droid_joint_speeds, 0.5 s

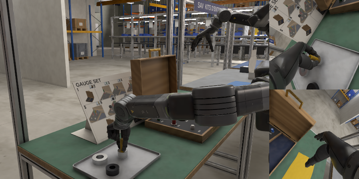R joints 7 131 26 101 -60 68 -152, 436 -332 390, 0 0 -100, 100 0 0, 96, tips 15 -12 123, 21 106 124, 4 106 125, -13 107 122, -28 104 102. L joints 114 72 -120 90 113 -43 -30, 522 394 49, 0 0 -100, -81 59 0, 11, tips 15 -32 124, 24 -57 126, 6 -60 125, -10 -41 65, -21 -39 59. Torso joints 215. Base. Camera 44 1071 473, 51 -83 -23, -85 -53 0

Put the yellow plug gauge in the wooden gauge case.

[0.00, 0.00, 0.00, 0.00, 0.00, 0.00, 0.00, 0.00, 0.000, 0.000, 0.000, 0.000, 0.000, 0.000, 0.000, 0.000, 0.000, 0.000, 0.000, 0.000, 0.000, 0.000, 0.000, 0.04, 0.01, 0.02, 0.03, -0.03, -0.05, 0.05, 1.00, 0.000, -0.008, -0.003, -0.001, 0.002, -0.001, 0.000, 0.005, -0.001, -0.001, 0.000, -0.008, 0.000, -0.001, -0.007, 0.000, 0.000, 0.000, 0.000]
